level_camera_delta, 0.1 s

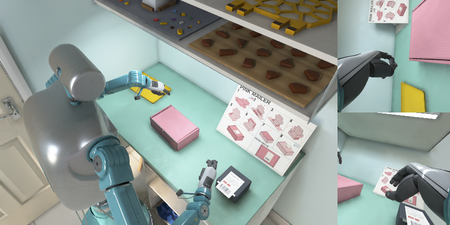R 141 1003 617, 6 57 82, 55 -70 45, 25, tips 15 27 124, 21 66 125, 4 68 125. L -87 986 1093, -4 87 49, -100 0 -8, 0, tips 33 -78 95, 29 -110 122, 6 -40 64. Base. Camera 1962, -2 73 69, 100 3 0

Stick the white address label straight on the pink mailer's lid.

R518504450506501491501t500499500i500502500m500499500 L500500500500500500500t500499499i500500500m500500500 B500500500
